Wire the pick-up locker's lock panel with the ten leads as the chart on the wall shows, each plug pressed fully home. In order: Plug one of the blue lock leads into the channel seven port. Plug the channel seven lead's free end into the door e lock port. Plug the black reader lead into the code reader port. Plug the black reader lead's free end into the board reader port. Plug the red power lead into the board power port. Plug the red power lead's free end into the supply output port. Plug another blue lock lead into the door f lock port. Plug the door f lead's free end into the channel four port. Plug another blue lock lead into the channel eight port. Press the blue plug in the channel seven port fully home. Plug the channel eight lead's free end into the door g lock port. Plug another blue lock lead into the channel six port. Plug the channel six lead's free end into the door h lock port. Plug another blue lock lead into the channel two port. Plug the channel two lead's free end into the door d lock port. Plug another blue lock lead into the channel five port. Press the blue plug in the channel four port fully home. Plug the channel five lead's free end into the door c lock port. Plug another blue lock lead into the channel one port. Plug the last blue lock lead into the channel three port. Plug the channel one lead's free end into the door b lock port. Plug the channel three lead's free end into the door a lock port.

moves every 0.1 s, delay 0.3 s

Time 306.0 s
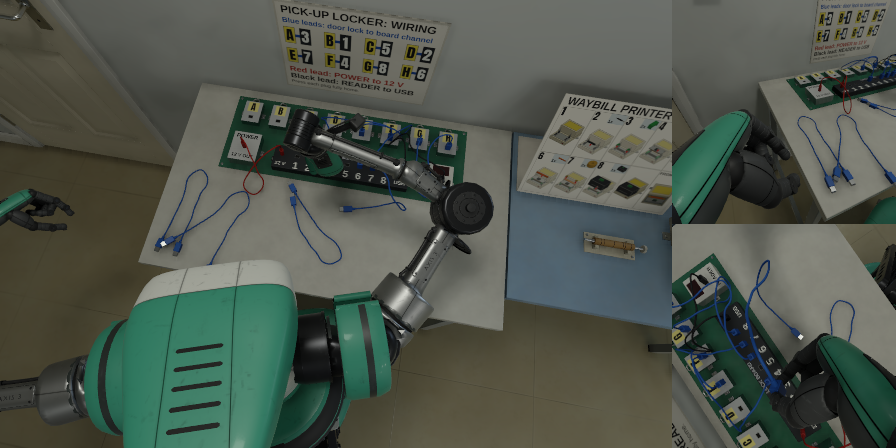C571 R496710369510566574540566436002t516536623i515561625m507545563r490543556l478542551e553667316 L339712325560580489475505403009t515471624i515436626m507457574r490460566l479461559e331681230

R486526513496482475500e462501517
R485528513496482475500
R481527516496483475500
R478527517496483476500
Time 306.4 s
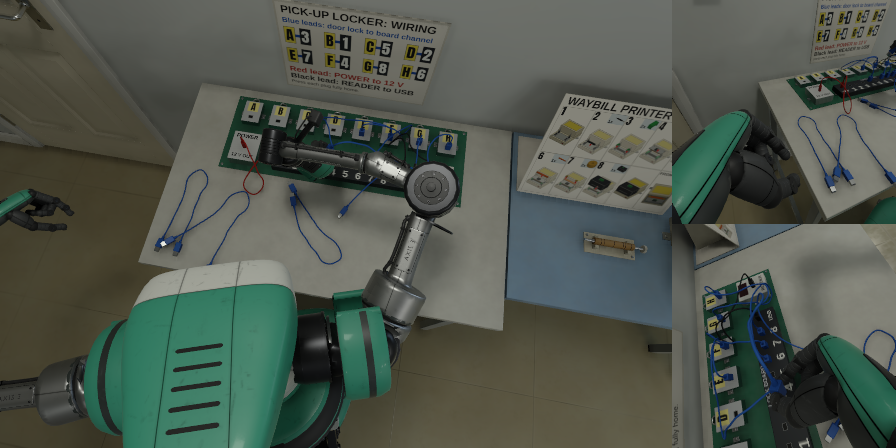C571 R491721375514566574576541449002t516536623i516561625m507545563r490543556l478542551e537661322 L339712325560580489475506403009t515471624i515436626m507457574r490460566l479461559e331681230

R477528517497485477500
R477530517498487480500
R480534515499491487500
R484536513
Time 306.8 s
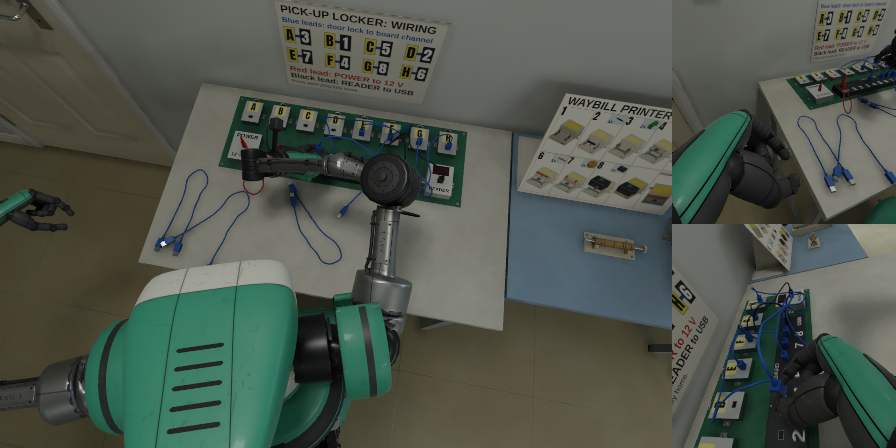C571 R483732382519564574595508468002t516536623i516561625m507545563r490543556l478542551e519666328 L339712325560580489475506403009t515471624i515436626m507457574r490460566l479461559e331681230

R491532508500499499500
R495525504
R499514500
R500505499t501515494i503484494
